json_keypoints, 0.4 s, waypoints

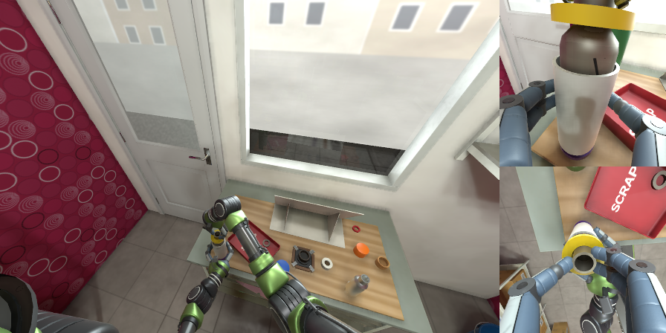R 508 187 224, 0 0 -100, -18 -98 0, 21, tips 0 -20 145, 12 19 146, -12 19 146. L 504 186 118, 96 20 -17, 20 -98 0, 55, tips 0 35 144, 12 -36 147, -12 -37 146. Base. Camera 117 8 982, 75 6 -66, 8 -100 0
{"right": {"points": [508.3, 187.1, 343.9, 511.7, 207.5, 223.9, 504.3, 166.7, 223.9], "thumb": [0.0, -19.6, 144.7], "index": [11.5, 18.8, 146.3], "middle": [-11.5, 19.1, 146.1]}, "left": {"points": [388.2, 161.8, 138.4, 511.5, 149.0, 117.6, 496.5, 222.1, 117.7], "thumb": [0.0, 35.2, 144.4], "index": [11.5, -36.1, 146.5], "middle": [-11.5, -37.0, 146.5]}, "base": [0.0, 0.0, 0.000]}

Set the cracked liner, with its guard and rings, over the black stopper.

{"right": {"points": [508.6, 187.1, 343.2, 510.7, 200.0, 223.2, 506.0, 174.2, 223.2], "thumb": [0.0, -6.7, 140.0], "index": [11.5, 8.1, 142.5], "middle": [-11.5, 8.3, 142.3]}, "left": {"points": [387.3, 161.2, 126.3, 509.1, 155.7, 105.5, 497.1, 214.2, 105.7], "thumb": [0.0, 3.0, 133.2], "index": [11.5, -6.1, 138.6], "middle": [-11.5, -7.1, 138.6]}}
